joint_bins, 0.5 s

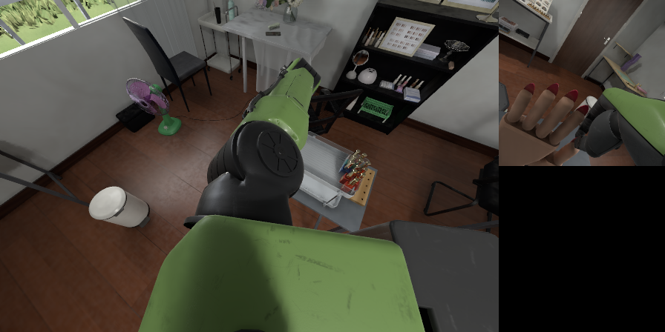R joints -60 71 43 72 40, 112 -624 918, 13 4 -99, 79 60 13, 0, tips 14 42 124, 17 53 125, 6 45 63, -10 43 56. Torso joints 821. Base. Head -82 60. Camera 59 -66 1559, 7 -49 -87, -99 -14 0

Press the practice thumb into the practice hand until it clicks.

128 128 128 127 127 0 128 128 128 128 128 128 128 128 128 128 128 128 126 128 128 128 128 128
